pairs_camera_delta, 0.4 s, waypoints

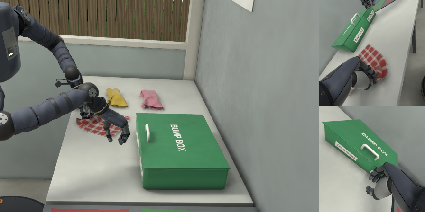R -167 126 1492, -8 92 39, 98 1 19, 21, tips 15 29 124, 21 65 125, 4 65 125, -13 65 122, -27 67 109. L -353 55 1860, -8 92 40, -81 -29 51, 0, tips 15 -37 125, 23 -50 126, 4 -52 126, -13 -47 122, -28 -49 109. Base. Camera 832, 8 -92 -39

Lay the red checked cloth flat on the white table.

R: position x=+0 y=+0 z=+0 grip=-1 thumb thumb_x=+0 thumb_y=+0 thumb_z=+0 index index_x=+0 index_y=+0 index_z=+0 middle middle_x=+0 middle_y=+0 middle_z=+0 ring ring_x=+0 ring_y=+0 ring_z=+0 | L: position x=-2 y=-8 z=+17 rotation rx=-0.2 ry=+1.1 rz=+0.5 thumb thumb_x=+3 thumb_y=-25 thumb_z=-10 index index_x=-3 index_y=+13 index_z=-6 middle middle_x=+1 middle_y=+7 middle_z=-4 ring ring_x=+0 ring_y=+0 ring_z=+0 | base forward=+0 left=+0 turn_left=+0.0
